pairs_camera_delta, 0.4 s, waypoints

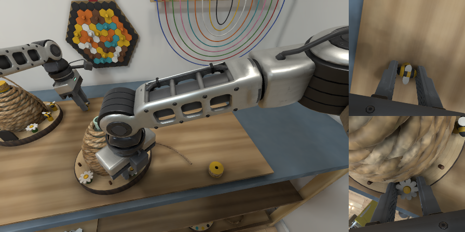R -107 131 404, -13 66 74, 66 -50 56, 30. L -344 -44 624, 18 71 69, 21 65 -73, 28. Base. Head 10 42. Camera 421, 0 -74 -67

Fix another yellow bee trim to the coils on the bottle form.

R: position x=+0 y=+0 z=+0 grip=+10 | L: position x=+0 y=+0 z=+0 grip=-8 | base forward=+0 left=+0 turn_left=+0.0
